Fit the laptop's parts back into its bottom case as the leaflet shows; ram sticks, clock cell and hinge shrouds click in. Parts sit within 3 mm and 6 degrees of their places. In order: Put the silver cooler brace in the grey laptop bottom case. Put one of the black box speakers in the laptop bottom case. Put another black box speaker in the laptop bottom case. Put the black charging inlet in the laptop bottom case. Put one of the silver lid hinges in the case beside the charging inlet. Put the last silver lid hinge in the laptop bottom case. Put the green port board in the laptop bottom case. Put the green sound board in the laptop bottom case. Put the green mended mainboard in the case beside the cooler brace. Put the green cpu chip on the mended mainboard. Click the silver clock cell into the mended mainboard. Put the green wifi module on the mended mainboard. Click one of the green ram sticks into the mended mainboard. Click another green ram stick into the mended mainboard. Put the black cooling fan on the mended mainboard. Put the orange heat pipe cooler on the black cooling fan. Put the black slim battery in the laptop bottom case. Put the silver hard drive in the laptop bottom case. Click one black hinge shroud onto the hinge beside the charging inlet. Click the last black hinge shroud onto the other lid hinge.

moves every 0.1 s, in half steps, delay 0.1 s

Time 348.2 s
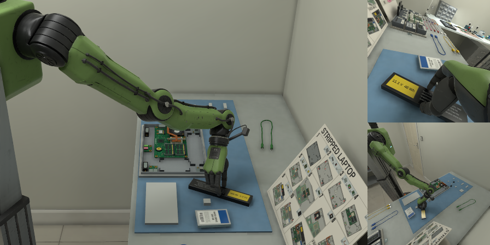C529 R540736562518598492459500409018t515524625i515571625m506543574r490540566e486659554

hold
Ri500495500
Rt500505500i500494500
Rt500506500
Ri500492499
Rt501510498i501489498m500500499r500500499
Rt502518495i503482495m500500497r500500497
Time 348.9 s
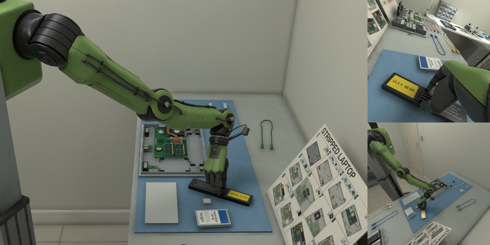C529 R540736562518598492459500409014t515527625i515568626m506543574r490540566e486659554

Rt502523492i504476492
Ri504477492m500500497r500500497
R500506498t501522493m500500497r500500497
R500500498498500500500i503478493m500500497
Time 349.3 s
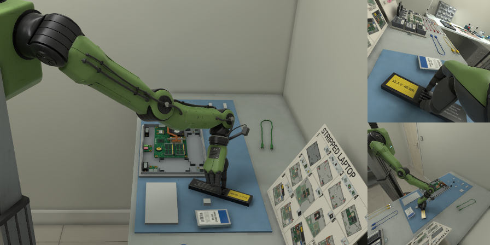C529 R540736562518598492459500409014t516527625i516568626m507543570r490540562e486659554

R502490498t501523492i503477492m500500497r500500497
R502478498496500502500
R500466500496500502500m500500497r500501497
R498460500494500500500t501517495i501483495m500500497
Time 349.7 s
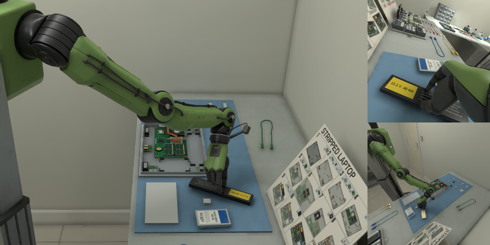C529 R540732561517598490459497409014t515527625i517568626m507543567r490541559e486660552

R498466500t501515496i500485496m500500497r500501498
Rt502518495i501482495m500501498r500501499
Rt502520495i502480494
Rt502521494i503479493m500501499r499501499
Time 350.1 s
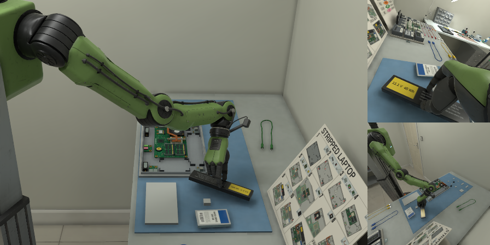C529 R540728561517598488459496409014t515527625i515568626m507544563r490542557e486660550

Rt502522493i503478493m500501499r499501499
R506492504502494498500t502520494i504480494
R517484511506484494500t502519494i503481494
R525478513510472492500t502518495
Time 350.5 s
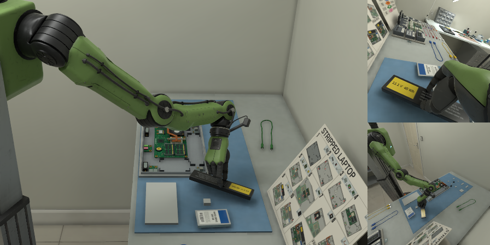C529 R542727562520598491464499407014t515527625i516568626m507545563r489543556e485661548

R523480515512460493500i502482495
R519484515510452494500
R513490515508450496500
R509494514506450498500t501517495i502483495
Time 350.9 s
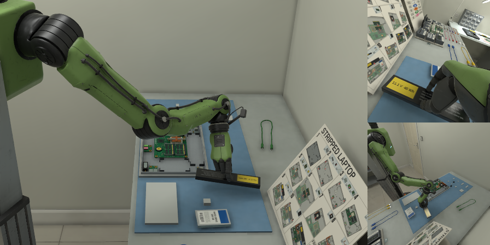C529 R546724566524597504491506401014t515527625i515568626m507545562r489543556e484665541

R507498514506448498500
R505500512504448496500t501516495i502484495
R504502510502448496500
R502504510500450496500t501516496
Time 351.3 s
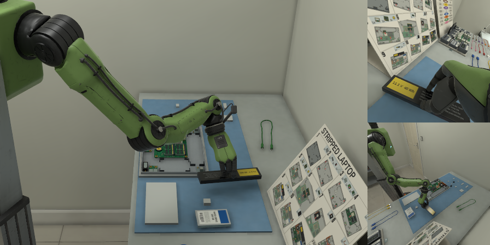C529 R548724569521596517533509406015t515527625i515568626m507545562r489543556e481669528

R499504512500450496500t501518495i503483495
R497506512498450496500t501519494i503481494
R497508512498448496500t501520494
R496508510498448494500t502520494i503480494
